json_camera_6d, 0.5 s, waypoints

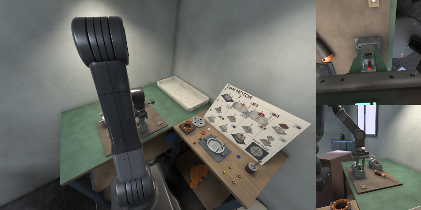R -108 113 772, 0 75 66, 53 56 -64, 27. Camera 1528, 0 -75 -66
{"arm": {"position": [-0.108, 0.113, 0.772], "rotation": [0.848, -0.350, 0.397, 0.529, 0.557, -0.640], "gripper": 0.027}}

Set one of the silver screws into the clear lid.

{"arm": {"position": [-0.095, 0.095, 0.762], "rotation": [0.848, -0.350, 0.397, 0.529, 0.559, -0.639], "gripper": 0.018}}
